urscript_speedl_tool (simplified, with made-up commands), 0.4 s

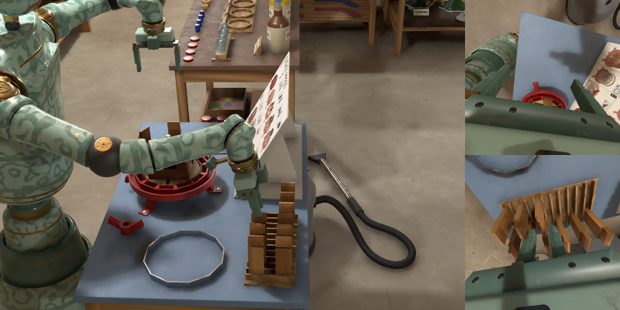R 18 969 1293, 21 98 -2, 12 0 99, 24. L -265 859 1882, 0 100 0, 100 0 -7, 110. Base. Camera 1915, -2 53 85, 100 4 0

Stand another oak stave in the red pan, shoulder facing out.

right: speedl(in_tool([0.010, -0.001, 0.056, 0.00, 0.00, 0.00]), a=5)
right: rq_move(200)
left: speedl(in_tool([0.000, 0.000, 0.000, 0.00, 0.00, 0.00]), a=5)
left: rq_move(0)
set_base([0.000, 0.000, 0.000])
